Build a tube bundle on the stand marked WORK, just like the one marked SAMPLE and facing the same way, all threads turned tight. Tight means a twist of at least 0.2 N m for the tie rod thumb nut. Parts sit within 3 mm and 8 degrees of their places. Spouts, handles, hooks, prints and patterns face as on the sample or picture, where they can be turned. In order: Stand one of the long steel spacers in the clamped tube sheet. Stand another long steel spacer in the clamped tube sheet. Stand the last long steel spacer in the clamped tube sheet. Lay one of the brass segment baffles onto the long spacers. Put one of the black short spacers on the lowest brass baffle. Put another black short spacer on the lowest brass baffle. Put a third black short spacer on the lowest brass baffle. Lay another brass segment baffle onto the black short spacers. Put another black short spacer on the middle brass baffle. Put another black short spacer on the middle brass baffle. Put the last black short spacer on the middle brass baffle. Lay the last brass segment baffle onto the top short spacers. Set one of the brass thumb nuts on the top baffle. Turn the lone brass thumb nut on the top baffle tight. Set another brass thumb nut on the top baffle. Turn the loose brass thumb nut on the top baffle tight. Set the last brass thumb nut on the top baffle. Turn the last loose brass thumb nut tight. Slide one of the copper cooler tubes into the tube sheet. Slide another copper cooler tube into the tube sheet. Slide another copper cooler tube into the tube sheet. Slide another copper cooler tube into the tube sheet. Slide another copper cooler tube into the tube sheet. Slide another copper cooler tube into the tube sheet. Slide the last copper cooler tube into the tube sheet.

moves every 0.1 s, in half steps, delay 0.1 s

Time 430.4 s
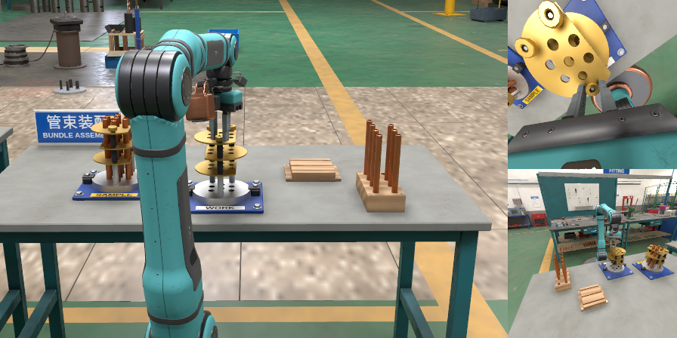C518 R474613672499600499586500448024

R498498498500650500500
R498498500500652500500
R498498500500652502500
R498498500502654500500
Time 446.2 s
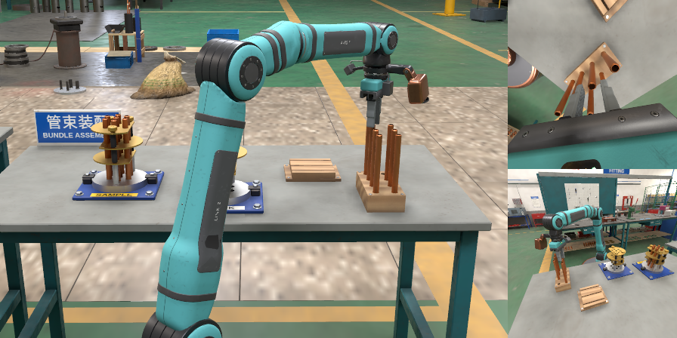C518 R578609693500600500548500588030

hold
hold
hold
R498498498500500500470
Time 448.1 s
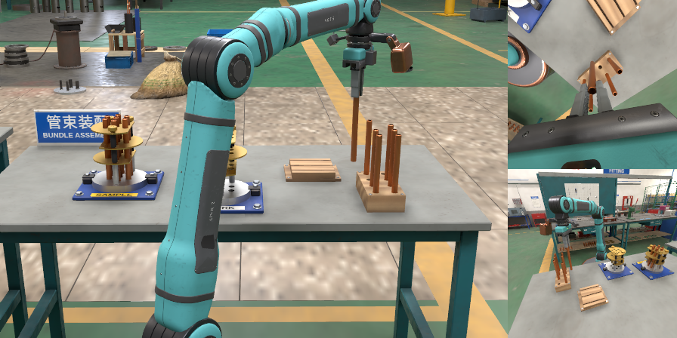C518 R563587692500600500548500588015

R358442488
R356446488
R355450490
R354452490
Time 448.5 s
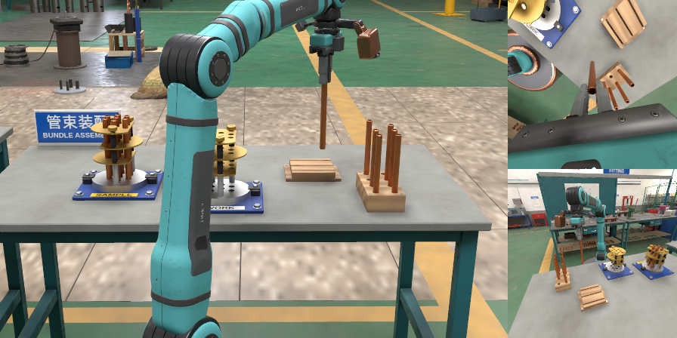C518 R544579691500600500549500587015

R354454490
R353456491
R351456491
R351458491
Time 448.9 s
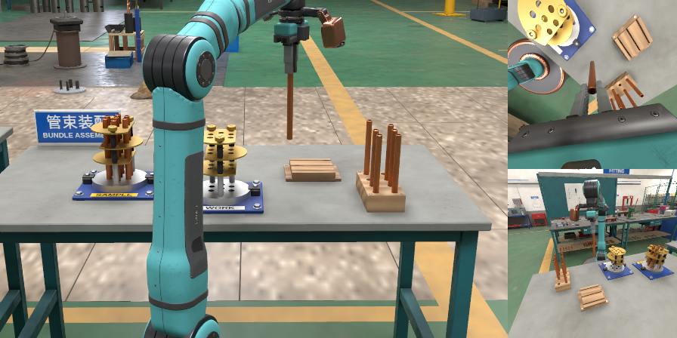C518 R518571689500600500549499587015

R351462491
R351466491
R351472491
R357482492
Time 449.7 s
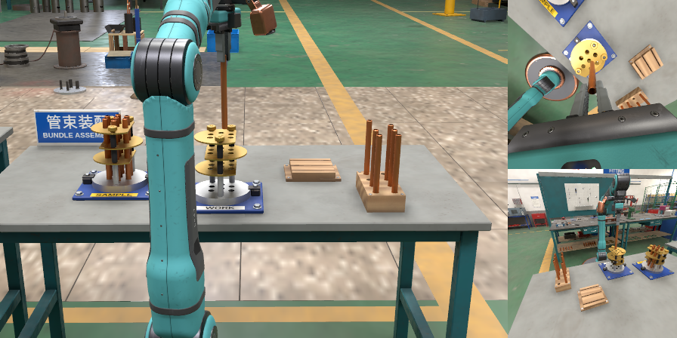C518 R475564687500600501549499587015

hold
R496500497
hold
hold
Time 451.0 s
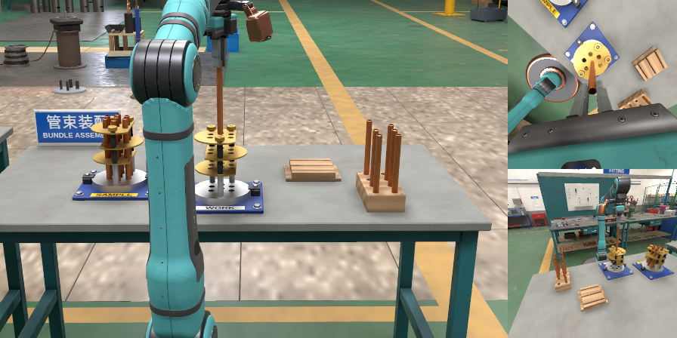C518 R474567686500600501549500587015

R499512496
R498508498
R498504498
hold
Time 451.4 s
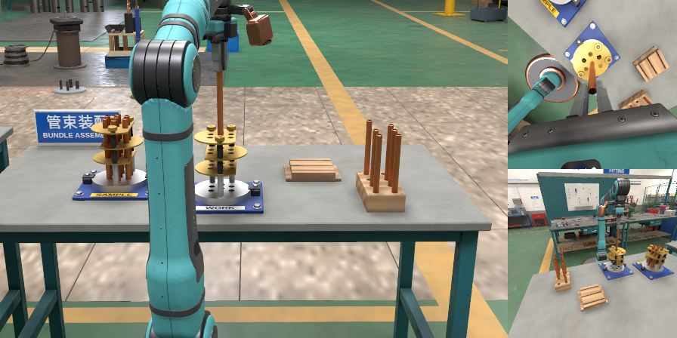C518 R474570686500600501549500587015

hold
hold
R500518498
R500540498
R500568498
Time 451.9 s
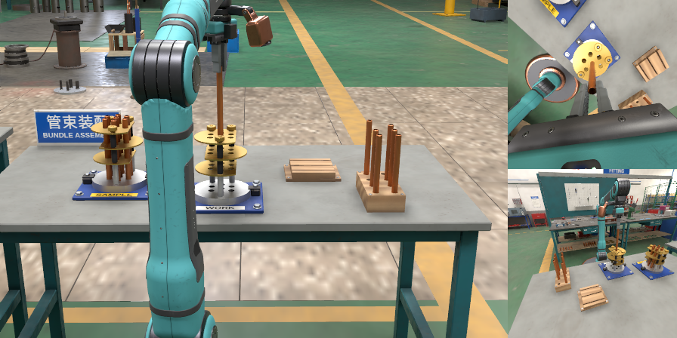C518 R474571686500600501549500587015

R498586498
R499598496
R499604496
R501606496
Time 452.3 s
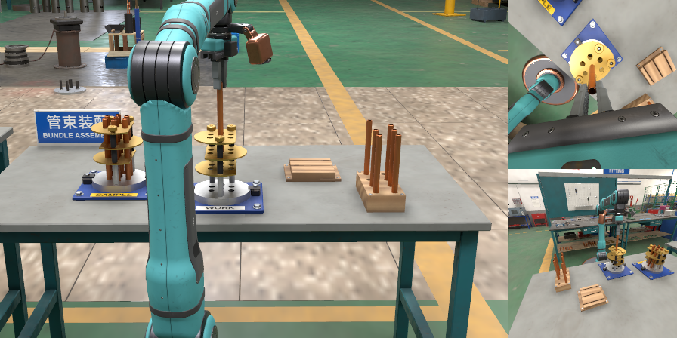C518 R474581686500600501549500587015

R501606496
R500602498
R498594498
R498572498
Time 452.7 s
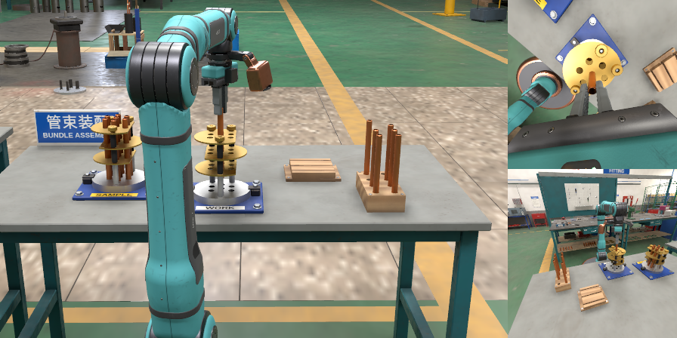C518 R474601686500600501549500587015

R498550498
R500526498
hold
R500502498
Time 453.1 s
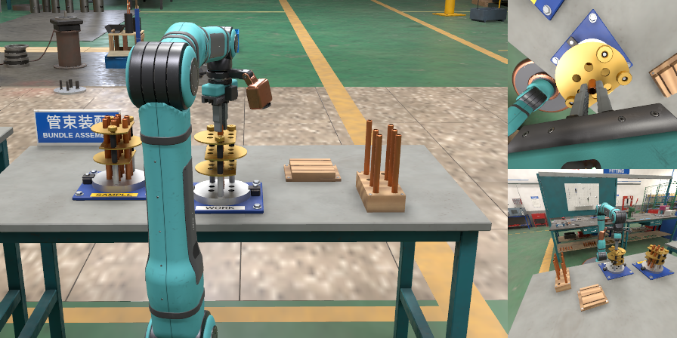C518 R474611686500600501549499587015

hold
hold
R498500498500502500510
R498500498500502500506
hold
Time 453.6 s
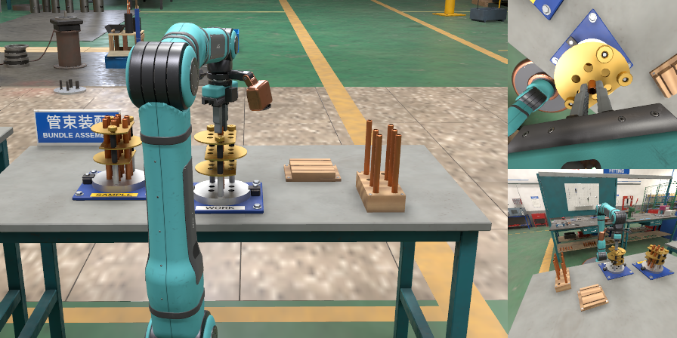C518 R474611686500600501549500587019

R500498498
R500486498
R500466498
R513442494
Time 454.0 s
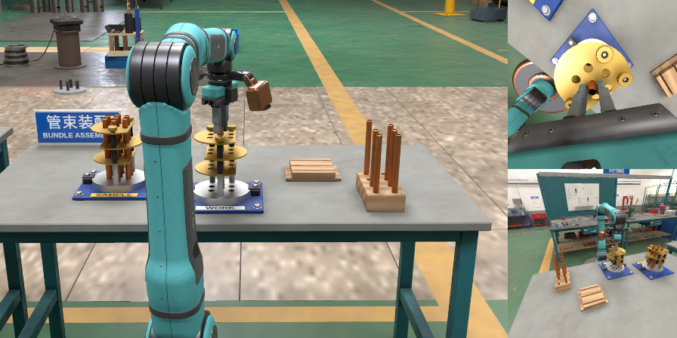C518 R474611686500600501550500587021

R538420491
R571420489500500500509
R604436486500502500500
R629462485502508502500
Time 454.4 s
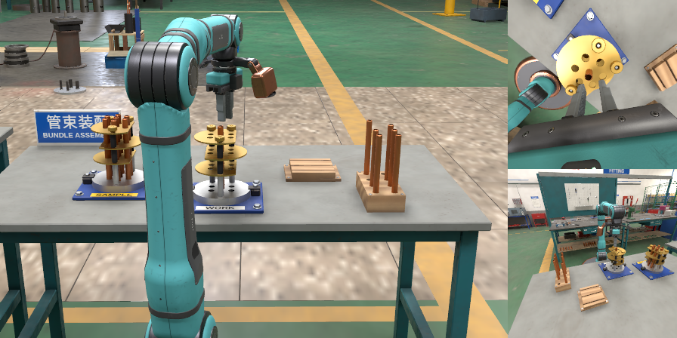C518 R479601685500600501550500587030

R641482485506518503500
R647496486507528505500
R647502488509534506500
R648508488511540508500
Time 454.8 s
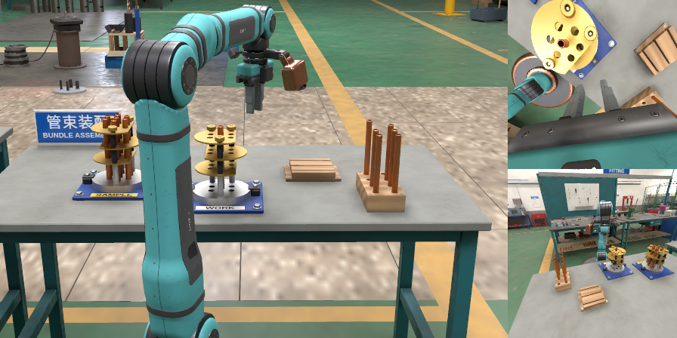C518 R500597684497600503556499583030

R648510490511542508500
R648512492511542508500
R648512492511542508500
R649512495511542508500
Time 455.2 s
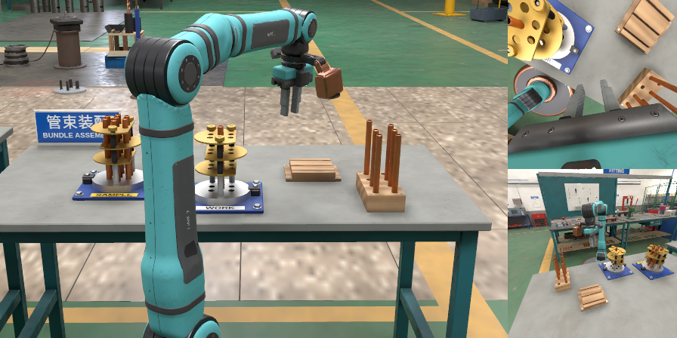C518 R523598682494599509573498569030

R650510493511544508500
R650510493511542508500
R647508494511540508500
R647508494509534506500
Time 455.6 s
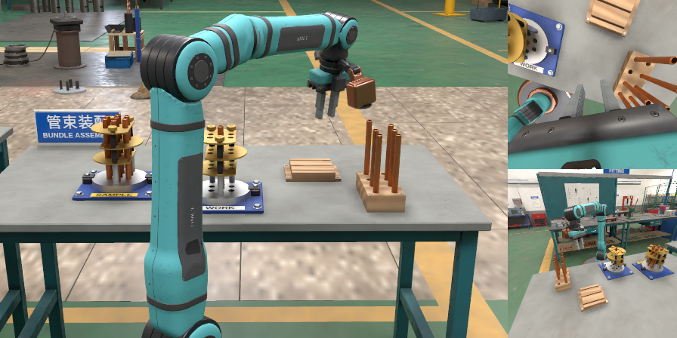C518 R544600682491598516585499553030

R645506494508526503500
R627508493504516501500
R599512492502508500500
R564512493
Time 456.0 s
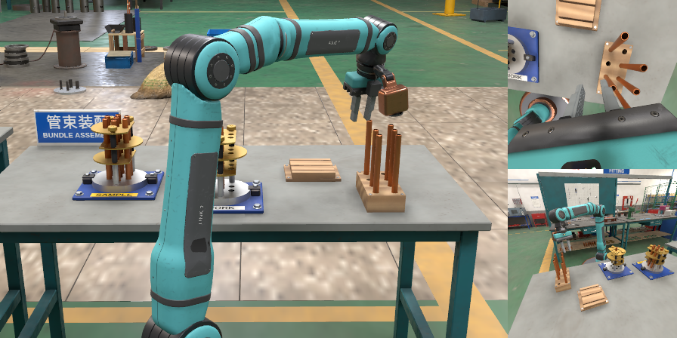C518 R570602681491597522593500536030

R533506496
R515502497
hold
hold
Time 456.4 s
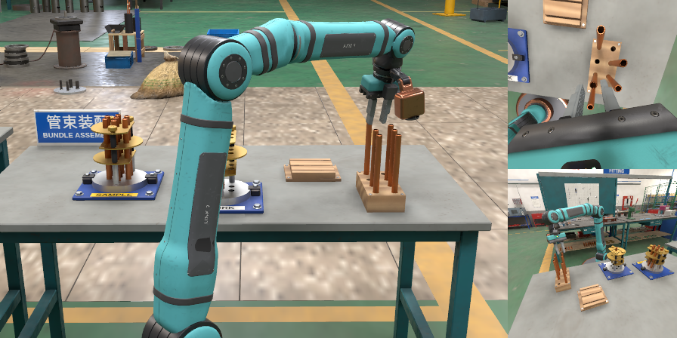C518 R578603681491597522594500535030

hold
hold
R498510498
R498524498
R498536498
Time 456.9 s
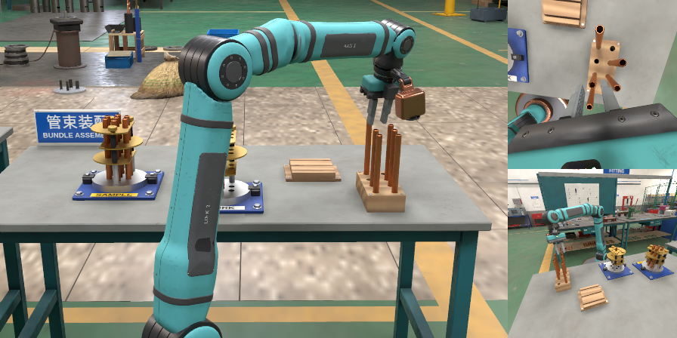C518 R578604681492597522594500535030

R498542498
R498536498
R498526498
R498514498
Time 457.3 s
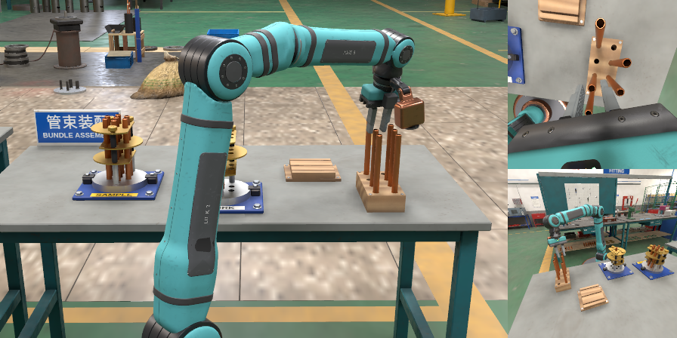C518 R578609681491597522594500535030

hold
hold
R498498498500500500470
hold
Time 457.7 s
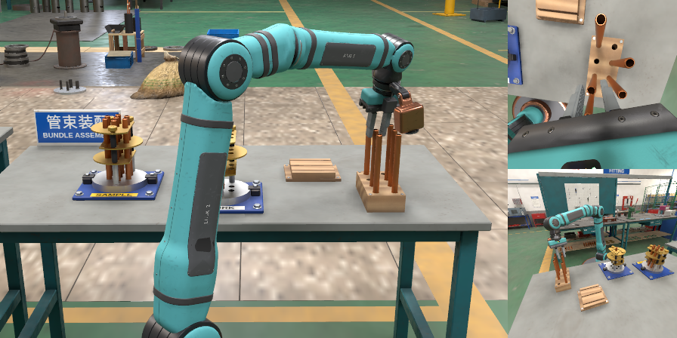C518 R578612681492597522594500535030

hold
hold
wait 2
R498476498
R498452498
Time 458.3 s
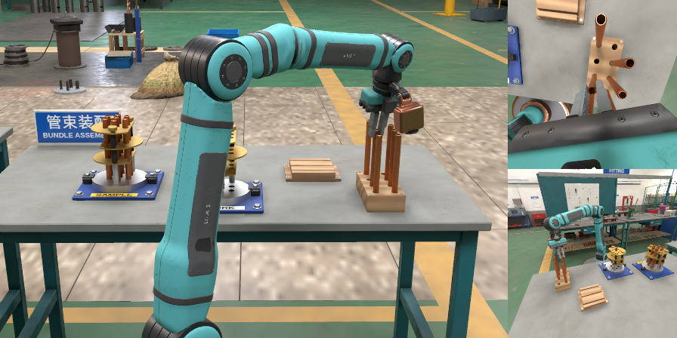C518 R578612681492597522594500535015

R496414497
R491386496
R460378497
R427386497
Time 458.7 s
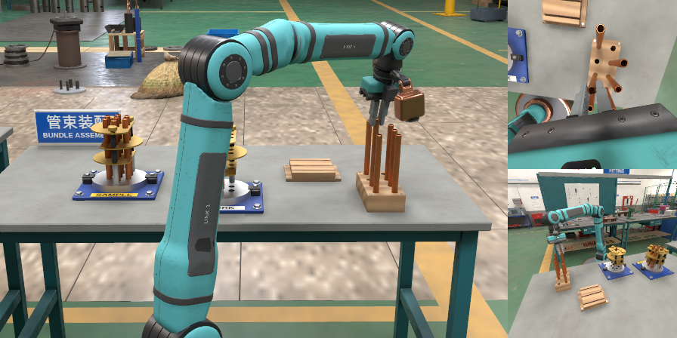C518 R578602681491597522594500535015

R395402497
R375418495
R365430496
R361440495
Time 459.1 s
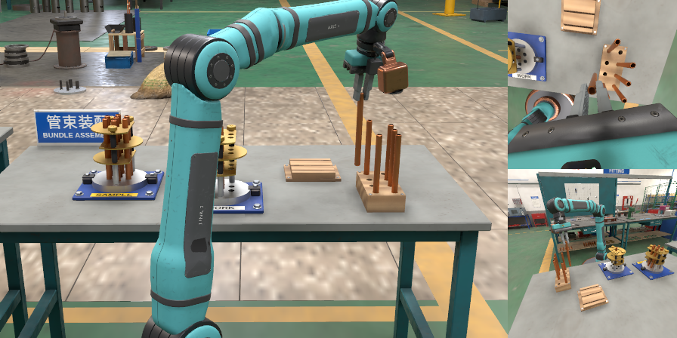C518 R567588681492597522594500535015

R359444495
R356448496
R354452496
R352456495
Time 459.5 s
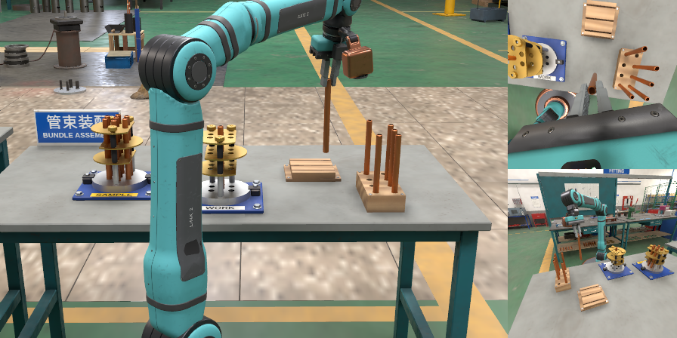C518 R545578681492597522594500534015

R353458493
R353460493
R352462495
R352462495
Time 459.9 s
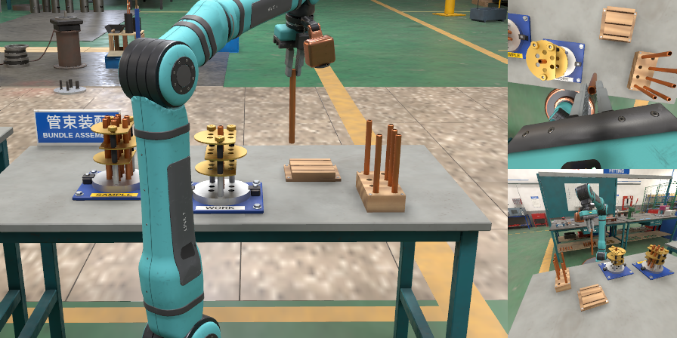C518 R522572680492597522594500534015

R350464497
R350466495
R352472495
R358478496
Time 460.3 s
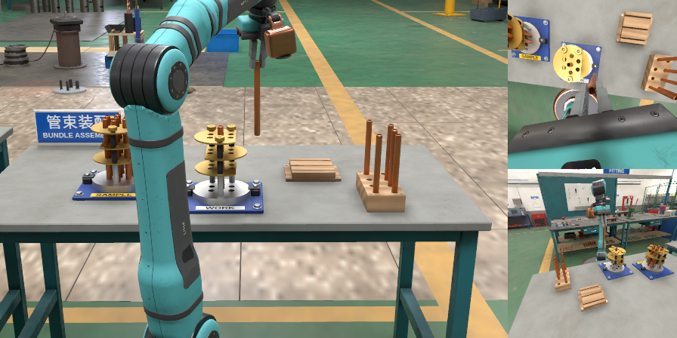C518 R496566680492597522594500534015

R387496498
R419510497
R456516498
hold
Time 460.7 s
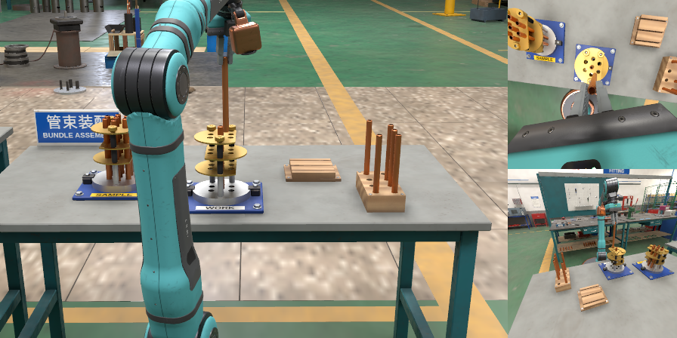C518 R476564680492597522594500534015

hold
hold
hold
hold
R499500494
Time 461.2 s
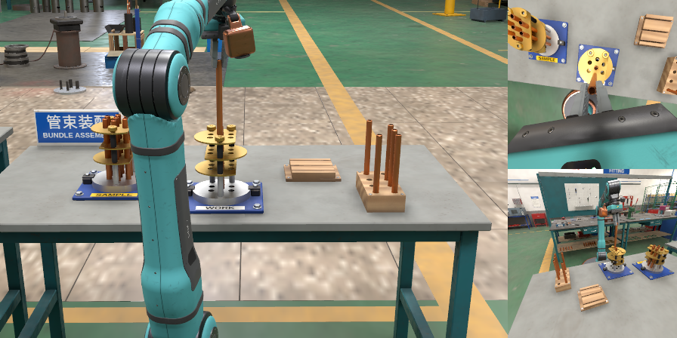C518 R474566680492597522594500535015

R500502490
R500504488
R502506490
R501510494
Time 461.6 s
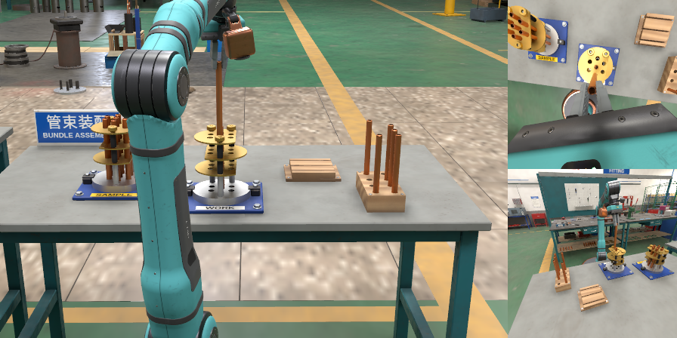C518 R474567679492597522594500535015

R501512496
R500512498
R500512498
R500512498
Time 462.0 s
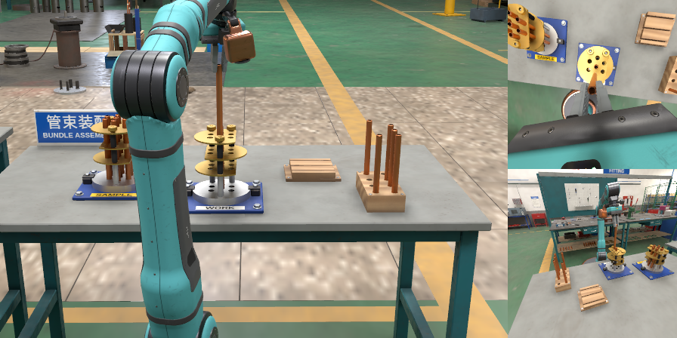C518 R474568679492597522594500535015

R500510498
hold
hold
hold
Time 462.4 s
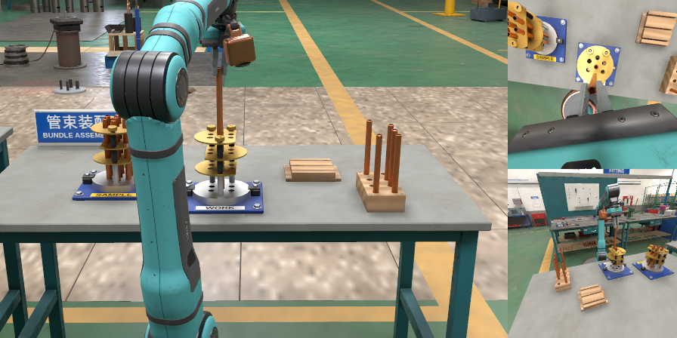C518 R474571679492597522594500535015

R499518496
R499540496
R499568496
R499586496
R499598496
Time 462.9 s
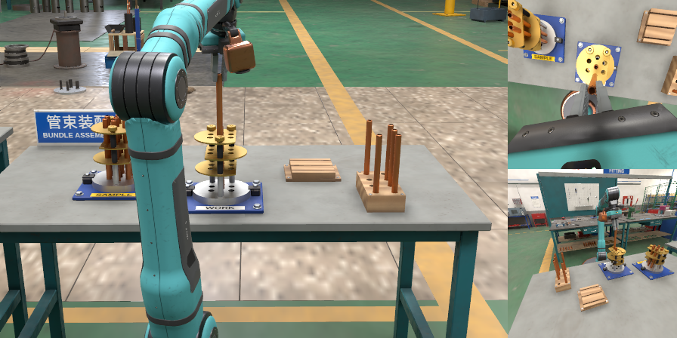C518 R474576679492597523594500535015

R499602496500502500500
R501604496
R501604496
R501602496
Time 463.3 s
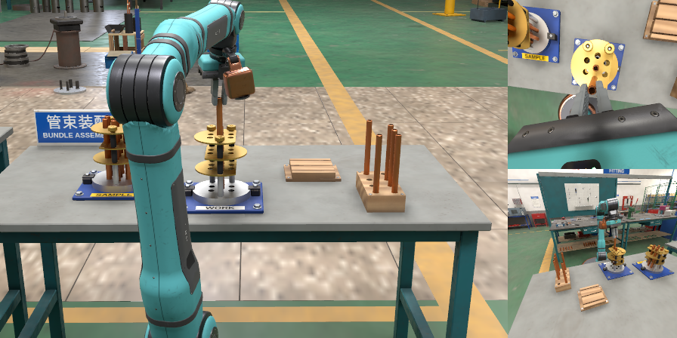C518 R474592679492597523594500534015

R500594498
R500574498
R500550498
R500528498
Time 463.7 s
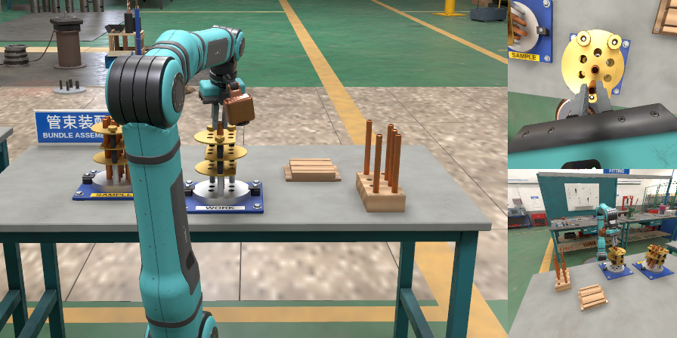C518 R474608679492597523594500534015

hold
hold
hold
R500500498500500500510
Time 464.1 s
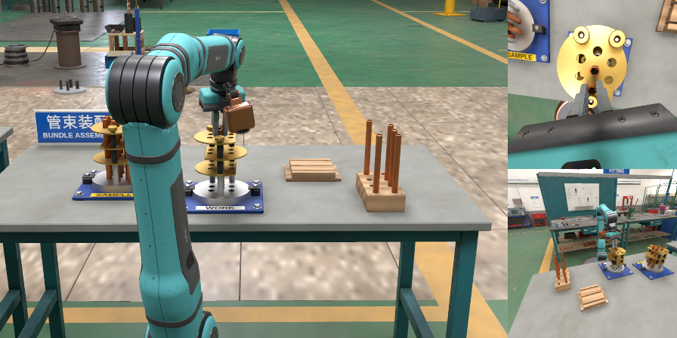C518 R474611679492597523594500534015

R500500498500500500506
hold
hold
R498494498
R498478498
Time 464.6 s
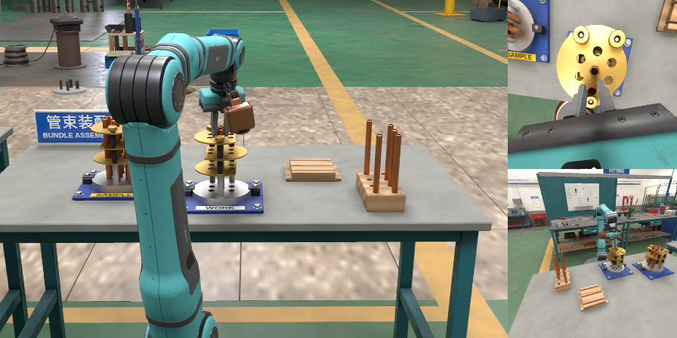C518 R474612679492597522594500534021

R502456498
R512426500
R528404505500500500509
R561410513
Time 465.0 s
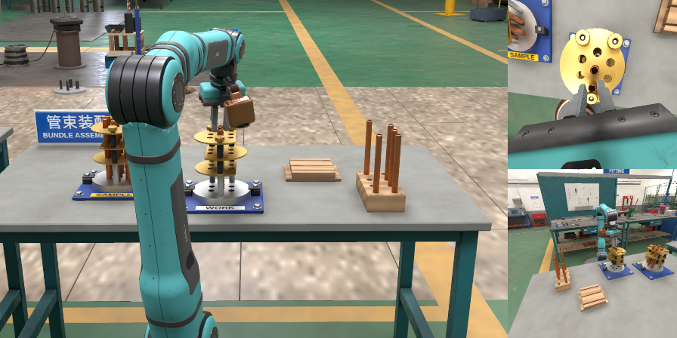C518 R474606679492597523594500534021

R594432521
R619462528
R632486532
R636502533
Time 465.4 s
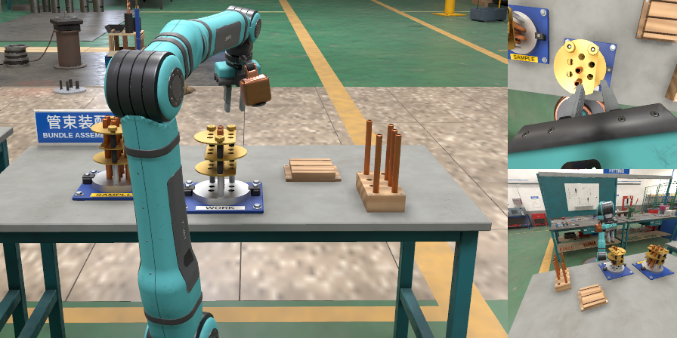C518 R486595682492597522594500534030

R638510533
R638514533
R640516536502500498500
R640516536
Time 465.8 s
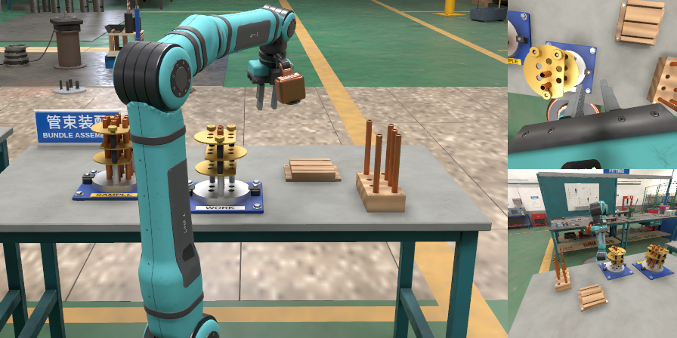C518 R505595687491597522594501534030

R638516535
R638514535
R638514535
R638512535
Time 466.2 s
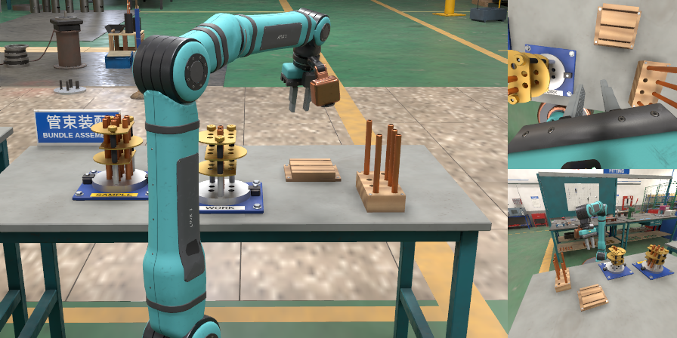C518 R530598693491597523594501535030

R638510535
R638510535
R636508535
R634506533
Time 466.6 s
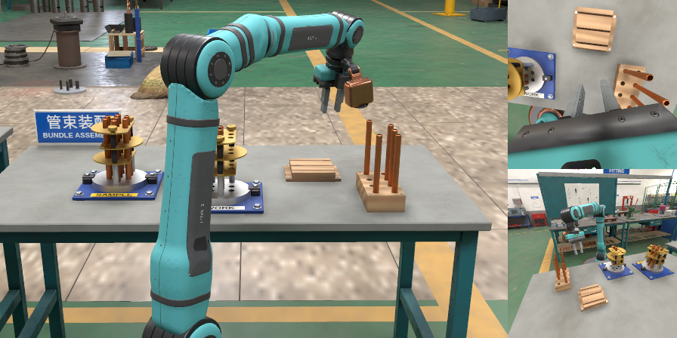C518 R552600699491597523594500534030

R626506531
R604510523
R574512516
R543510508
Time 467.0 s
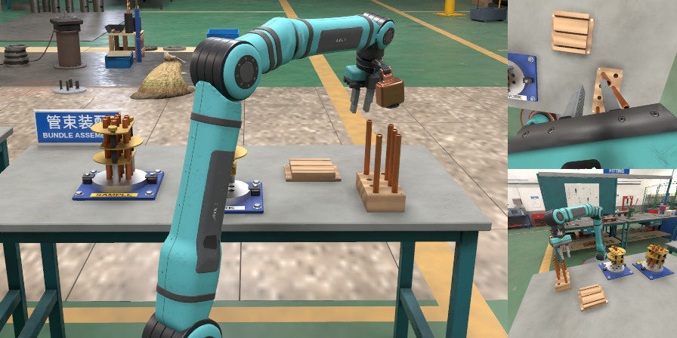C518 R572602705491597523594500534030

hold
hold
hold
hold
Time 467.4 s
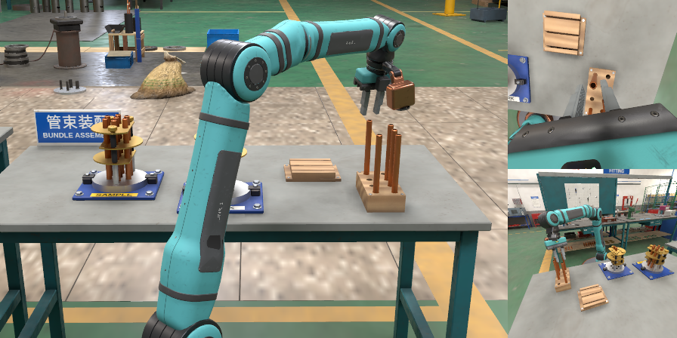C518 R578603706492597523594500534030

R499510496
R499524496
R499536496
R499542496
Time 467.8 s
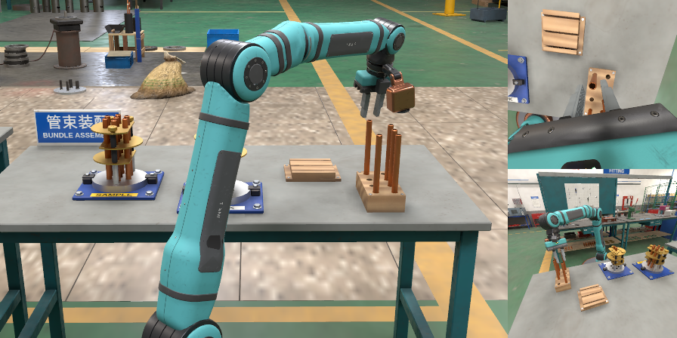C518 R578605706492597523594500534030

R498538498
R498526498
R498514498
hold
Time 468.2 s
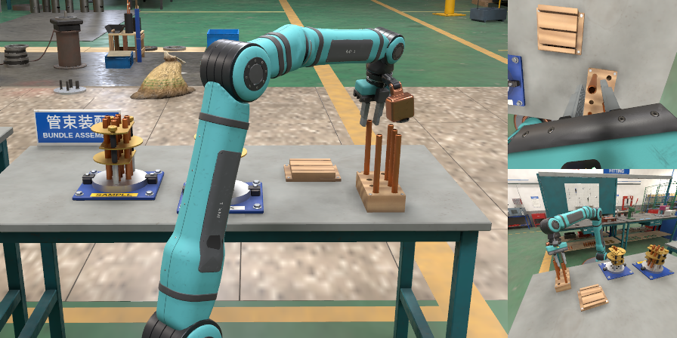C518 R578612706492597523594500534030

hold
R498498498500500500470
hold
hold
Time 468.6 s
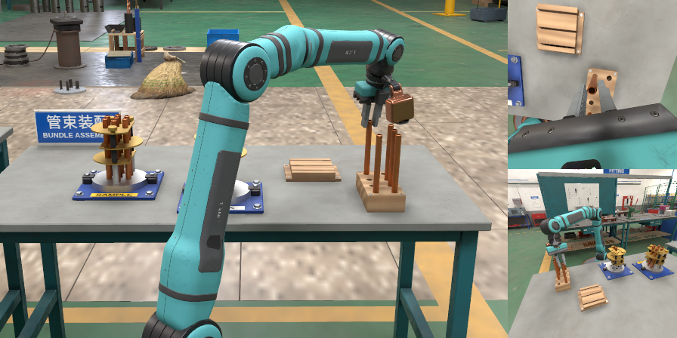C518 R578612706492597523594500534015

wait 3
R500478498
R498454498
R498416498
R493388495500498500500
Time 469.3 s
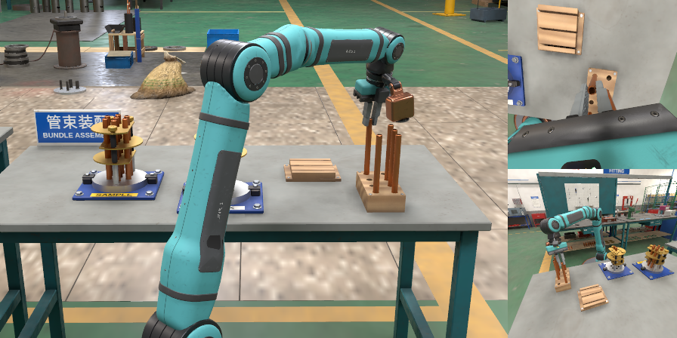C518 R578611706492597523594500534015

R473372493500494500500
R448372493500490500500
R421382490502480500500
R399394486502472500500
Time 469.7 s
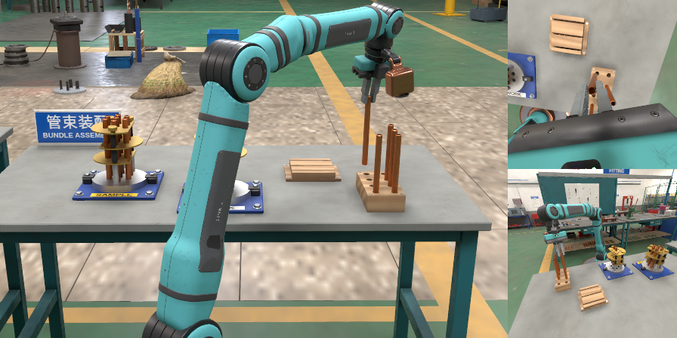C518 R575593705491597522593500536015

R386408481502462500500
R376418479500456500500
R370428478500454500500
R366434478500454500500
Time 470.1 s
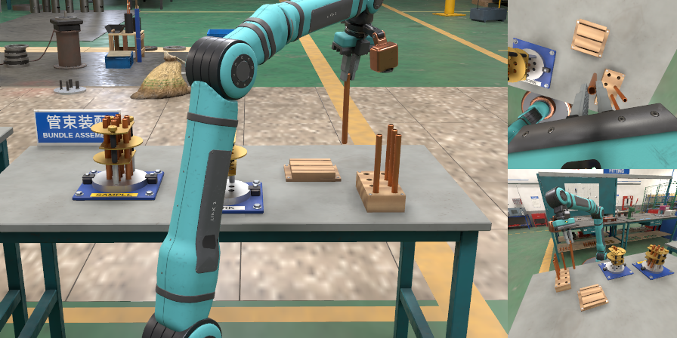C518 R558578703487597521585500553015

R364440477500452500500
R360446478500452500500
R360452478500452500500
R358456478502452500500
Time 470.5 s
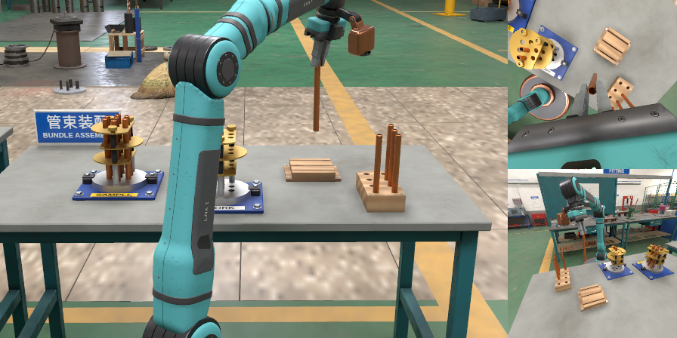C518 R537568701483597516569500573015

R358460478502452500500
R356464478500452502500
R355470480500454502500
R353474481500454502500
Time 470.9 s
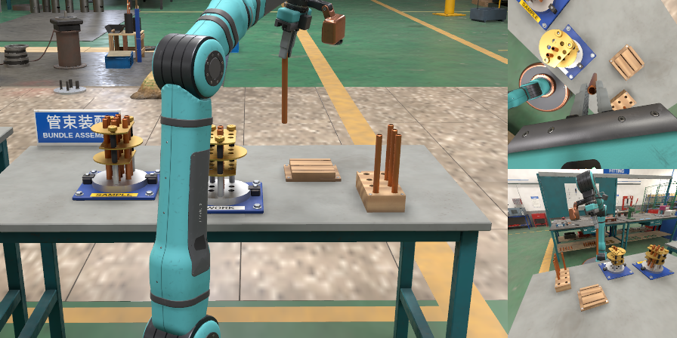C518 R517563698480597512550499586015

R353482483500458500500
R352488485502462500500
R357502490502472500500
R367516492502480502500
